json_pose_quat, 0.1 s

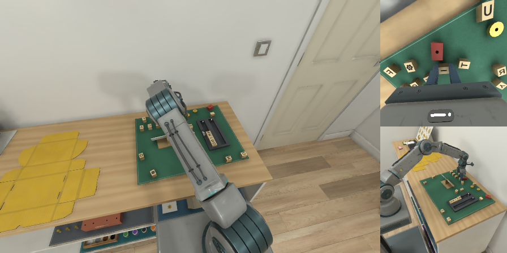R 715 132 42, 0 0 -100, -33 -95 0, 25. Base. Camera 3 134 718, 67 -14 -72, -20 -98 0
{"arm": {"position": [0.715, 0.132, 0.042], "rotation": [0.002, 0.986, -0.165, 0.001], "gripper": 0.025}, "base": [0.000, 0.000, 0.000]}

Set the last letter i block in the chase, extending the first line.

{"arm": {"position": [0.710, 0.122, 0.066], "rotation": [-0.002, 0.988, -0.157, 0.001], "gripper": 0.015}}
